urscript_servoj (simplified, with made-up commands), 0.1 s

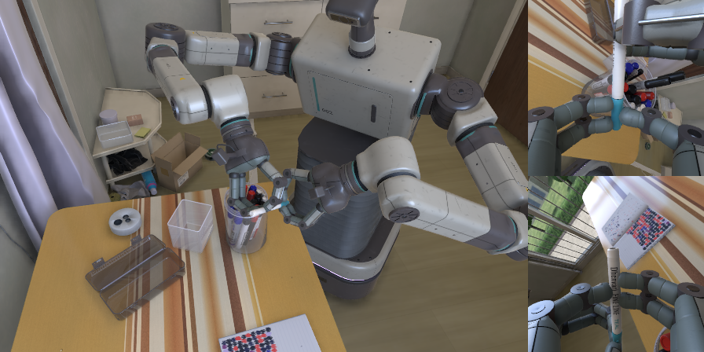R joints 132 38 -94 95 -76 42 -41, 713 42 909, 41 67 -62, 28 -74 -61, 4, tips 0 -11 129, 12 9 130, -12 9 130. L joints 87 45 -45 107 -88 68 -57, 648 40 874, 27 -74 -62, -41 -67 62, 5, tips 0 12 128, 12 -10 130, -12 -10 130. Torso joints 35. Camera 1119 280 1412, -64 -39 -66, -54 84 3
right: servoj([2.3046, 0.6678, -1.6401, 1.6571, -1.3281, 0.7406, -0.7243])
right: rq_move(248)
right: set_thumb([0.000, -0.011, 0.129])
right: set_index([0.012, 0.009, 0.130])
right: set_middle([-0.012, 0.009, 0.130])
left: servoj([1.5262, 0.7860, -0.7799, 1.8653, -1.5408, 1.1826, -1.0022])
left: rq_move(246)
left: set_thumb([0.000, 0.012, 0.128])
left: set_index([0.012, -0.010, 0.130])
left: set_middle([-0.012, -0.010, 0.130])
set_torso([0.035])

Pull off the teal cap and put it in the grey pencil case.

right: servoj([2.3038, 0.6668, -1.6377, 1.6504, -1.3249, 0.7432, -0.7304])
right: rq_move(255)
right: set_thumb([0.000, 0.001, 0.122])
right: set_index([0.012, -0.002, 0.123])
right: set_middle([-0.012, -0.002, 0.123])
left: servoj([1.5207, 0.7921, -0.7790, 1.8760, -1.5414, 1.1801, -0.9987])
left: rq_move(255)
left: set_thumb([0.000, -0.001, 0.120])
left: set_index([0.012, 0.001, 0.124])
left: set_middle([-0.012, 0.001, 0.124])
